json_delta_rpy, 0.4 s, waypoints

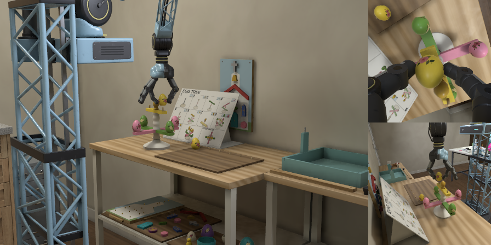R 642 414 249, 1 0 -100, -91 42 -1, 38, tips 0 -32 176, 30 106 171, 0 29 178, -30 105 171. Camera -668 -1557 527, 58 80 -16, 81 -59 -1

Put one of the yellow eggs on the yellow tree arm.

{"arm": {"position": {"x": -0.2, "y": -1.5, "z": -19.4}, "grip": 0.15, "thumb": {"thumb_x": 0.0, "thumb_y": 3.2, "thumb_z": -0.9}, "index": {"index_x": 0.0, "index_y": 2.1, "index_z": -1.4}, "middle": {"middle_x": 0.0, "middle_y": -5.4, "middle_z": -1.3}, "ring": {"ring_x": 0.0, "ring_y": 3.5, "ring_z": -2.2}}}
